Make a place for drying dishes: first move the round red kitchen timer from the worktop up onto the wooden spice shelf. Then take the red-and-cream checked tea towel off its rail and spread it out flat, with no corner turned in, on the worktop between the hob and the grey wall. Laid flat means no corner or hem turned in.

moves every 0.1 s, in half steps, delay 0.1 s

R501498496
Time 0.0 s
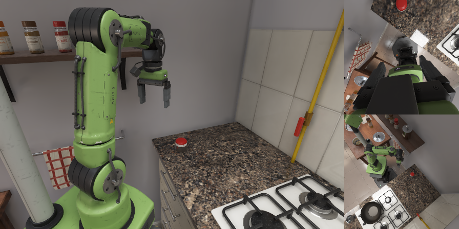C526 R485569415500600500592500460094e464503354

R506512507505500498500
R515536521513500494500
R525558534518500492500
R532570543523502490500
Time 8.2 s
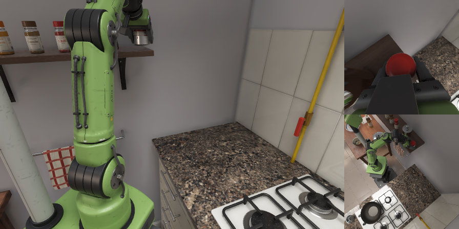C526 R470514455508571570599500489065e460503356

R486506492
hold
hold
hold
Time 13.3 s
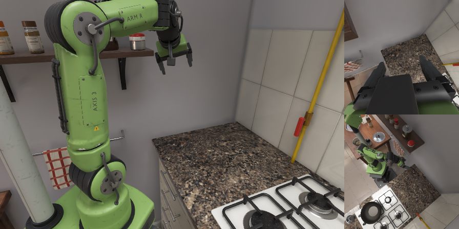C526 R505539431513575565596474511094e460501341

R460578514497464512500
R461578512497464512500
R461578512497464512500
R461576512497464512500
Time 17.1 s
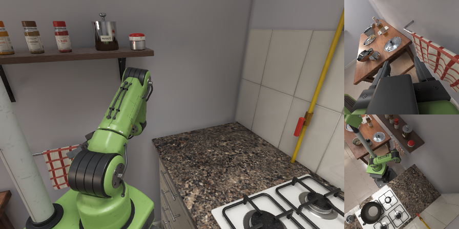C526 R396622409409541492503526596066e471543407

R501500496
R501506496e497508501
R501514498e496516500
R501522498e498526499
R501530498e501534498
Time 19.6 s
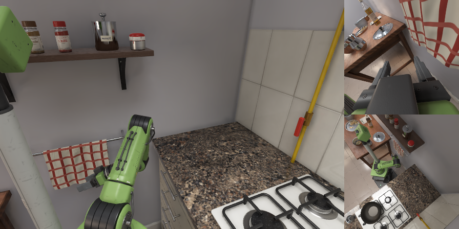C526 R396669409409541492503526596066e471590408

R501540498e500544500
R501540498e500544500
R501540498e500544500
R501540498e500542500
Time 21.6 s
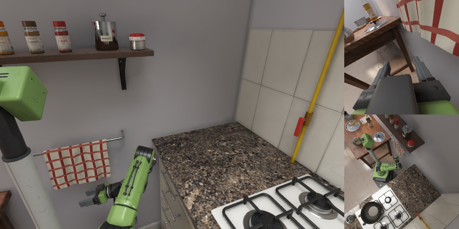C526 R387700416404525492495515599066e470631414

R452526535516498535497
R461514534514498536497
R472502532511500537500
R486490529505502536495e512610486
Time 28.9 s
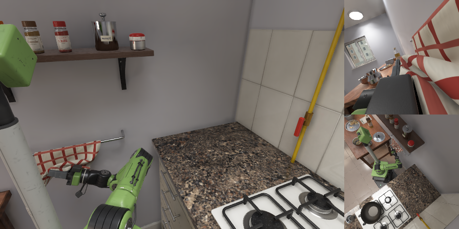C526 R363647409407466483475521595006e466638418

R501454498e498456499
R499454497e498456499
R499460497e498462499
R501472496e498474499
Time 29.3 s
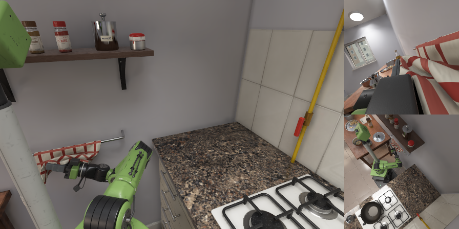C526 R363637409407466483475521595006e466626417

hold
hold
hold
hold
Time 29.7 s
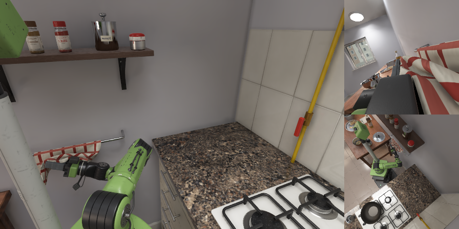C526 R363636409407466483475521595006e466625417

R501494498
hold
hold
R506480500485500494500
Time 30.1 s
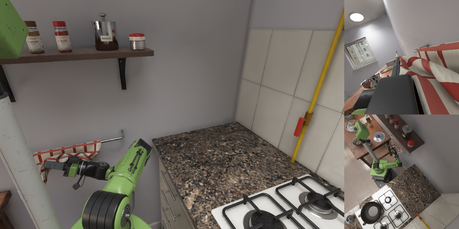C526 R363636409407466483475521595006e466625417

R509464504471498486500
R511458504467494485500
R511458504465494486500
R511458504465496486500
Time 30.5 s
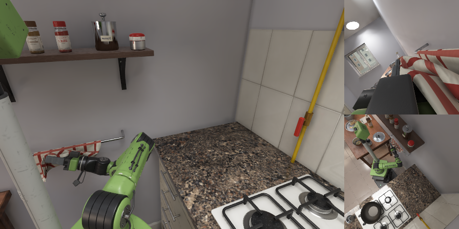C526 R365628410405473488476545586006e470614417

R511458504465496484500
R511460504465494484500
R511460504467494487500
R510460502467496487500
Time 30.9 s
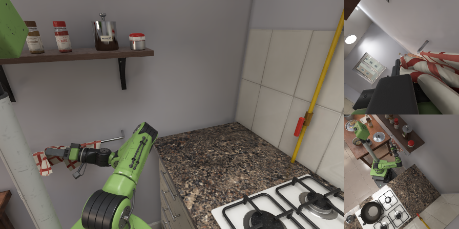C526 R367620412402481490480568570006e474600414

R510458502465496486500
R512458503465496486500
R511458504465496486500
R512460503465494486500
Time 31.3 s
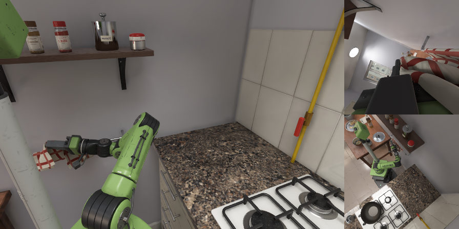C526 R369612413401489492486586550006e477586408

R512460503465494486500
R512458503465496484500
R510460502465496484500
R512460503465496486500
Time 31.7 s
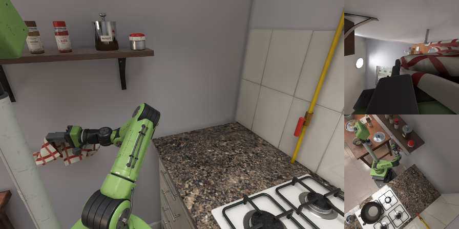C526 R372604414401498490496597525006e478574401

R512458503465494486500
R512458503465494486500
R511458500465496486500
R514460501465498486500
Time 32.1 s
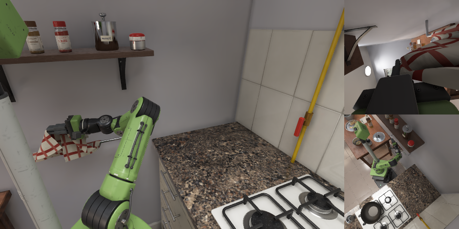C526 R374595415401506486506600499006e478566395

R517458500464498488500
R523458503464500488500
R529456503463502490500
R539454505464508492500
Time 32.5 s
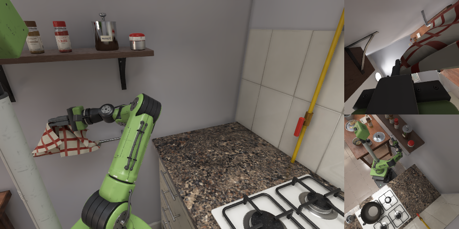C526 R378588416402511484514596476006e480563391

R547452506465512495500
R556452505465516495500
R562456505467518496500
R564456506468520498500
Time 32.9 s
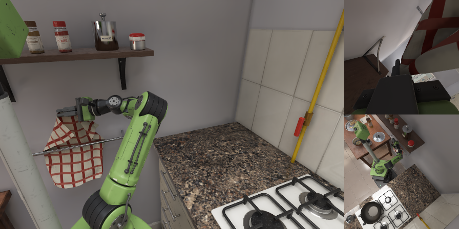C526 R390577418401512492514584448006e487557380

R566456507470522499500
R568456508470524499500
R568458508470524499500
R568458508470524499500
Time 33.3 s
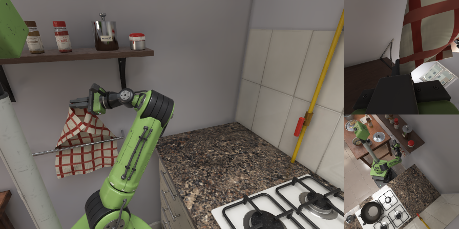C526 R405568421401513507504570429006e491552366

R568458508468524498500
R569458506468522498500
R570458508470522499500
R570460508471524497500
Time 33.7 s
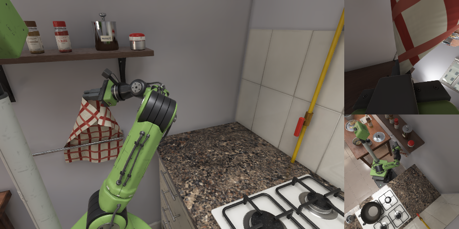C526 R420560423404518521491552415006e493549356

R569460506471524497500
R569462506470524499500
R568466508470524501500
R565478509470522501500
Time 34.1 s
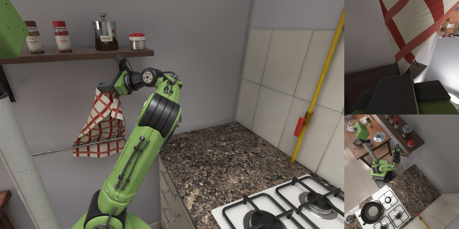C526 R435552425409526533476532409006e496549350

R561492509471522503500
R556512510471524508500
R552532510472526510500
R545554511474524511500
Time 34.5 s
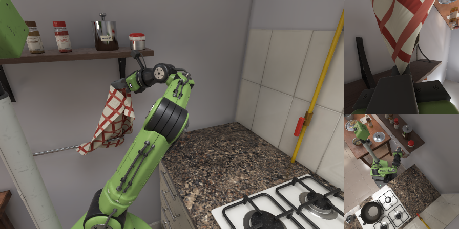C526 R447555427414529543458511410006e499550346

R539572511475524514500
R533586513476524518500
R530588512478522517500
R517558505487514510500
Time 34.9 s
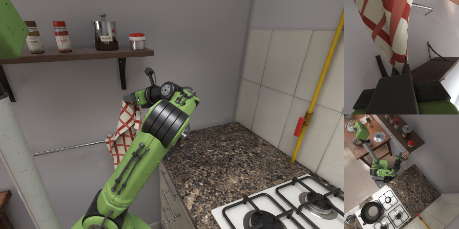C526 R455573431419527552444489418006e499550342

R506520500
hold
hold
hold
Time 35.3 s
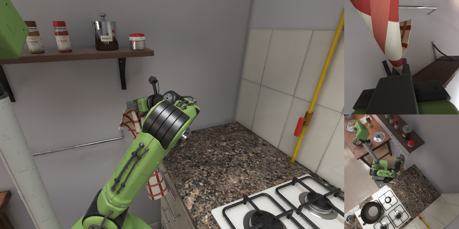C526 R456575431420527553442487420006e499550342

hold
R499496497
R497496497
hold
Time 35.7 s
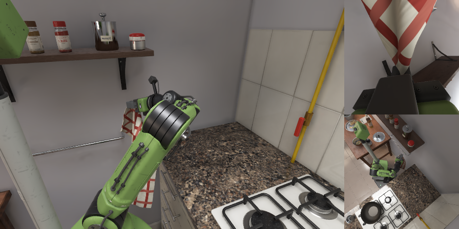C526 R456575431420527553442487420006e499550342

hold
hold
hold
hold
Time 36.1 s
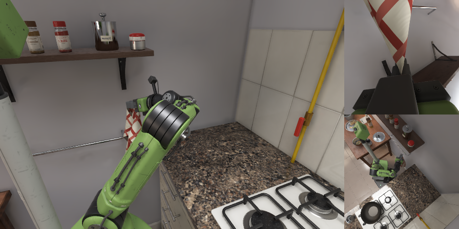C526 R455575431420527553442487420006e499550342

hold
hold
hold
hold
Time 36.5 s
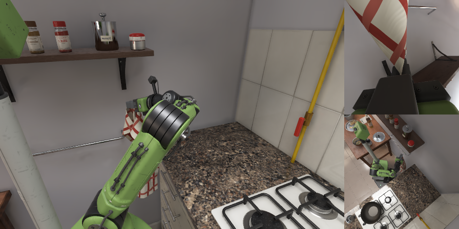C526 R455575431420527553442487420006e499550342

hold
hold
hold
hold
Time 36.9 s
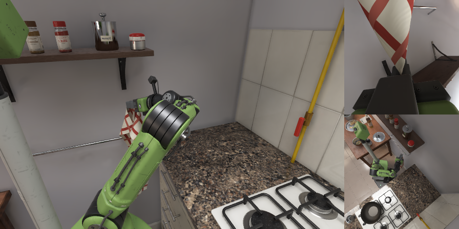C526 R455575431420527553442487420006e499550342

hold
hold
hold
hold
